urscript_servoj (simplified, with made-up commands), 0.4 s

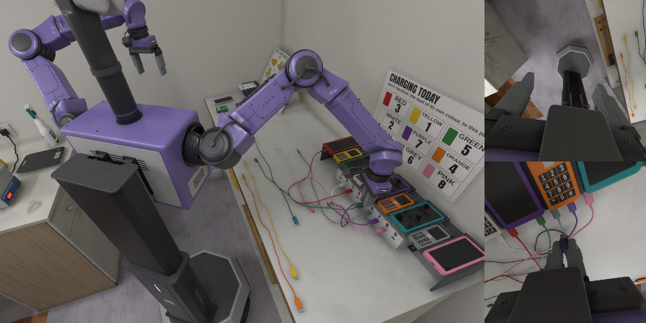R joints 128 30 -63 95 64 -55 -20, 240 -673 143, 0 0 -100, -92 -40 0, 11. L joints 156 43 60 107 97 120 -167, 387 172 488, 0 0 -100, 0 -100 0, 94. Torso joints 834. Base. Camera -364 -493 828, 68 30 -67, 33 -94 -9
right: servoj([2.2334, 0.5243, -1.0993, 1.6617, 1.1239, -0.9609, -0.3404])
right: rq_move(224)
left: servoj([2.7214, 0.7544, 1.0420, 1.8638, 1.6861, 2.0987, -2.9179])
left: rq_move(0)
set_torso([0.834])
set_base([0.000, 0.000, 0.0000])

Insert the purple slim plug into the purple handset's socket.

right: servoj([2.1550, 0.5062, -0.9757, 1.5998, 1.1037, -0.9212, -0.4445])
right: rq_move(255)
left: servoj([2.7219, 0.7534, 1.0429, 1.8629, 1.6869, 2.0995, -2.9177])
set_base([0.000, 0.000, -0.0006])
